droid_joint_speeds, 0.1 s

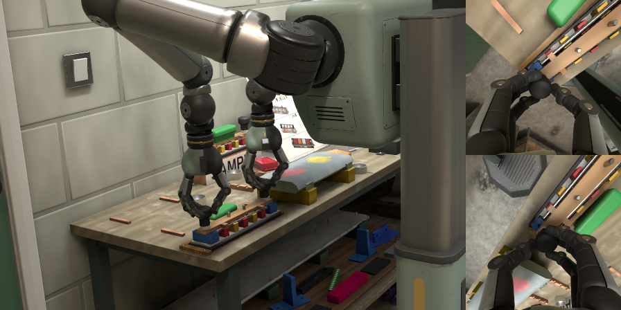R joints 99 31 -110 128 -72 -4 142, 384 -116 94, 0 1 -100, 74 67 1, 30, tips 0 -19 143, 23 13 144, 0 28 147, -23 9 142. L joints 114 22 -129 128 -54 1 -129, 389 116 93, 0 0 -100, -72 -69 0, 30, tips 0 20 143, 23 -12 144, 0 -28 147, -23 -11 144. Torso joints 788. Base. Camera -567 1221 585, 60 -76 -25, -79 -60 -6

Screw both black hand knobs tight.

[0.18, -0.10, -0.08, 0.09, 0.01, 0.03, 0.48, 0.88, 0.000, 0.000, 0.000, 0.000, 0.000, 0.000, 0.000, 0.000, 0.000, 0.000, 0.000, 0.000, 0.11, 0.01, 0.00, 0.06, 0.01, 0.02, -0.40, 0.88, 0.000, -0.002, 0.011, 0.000, 0.000, 0.000, 0.000, 0.009, -0.011, 0.000, -0.014, 0.007, -0.035, 0.000, 0.000, 0.00]
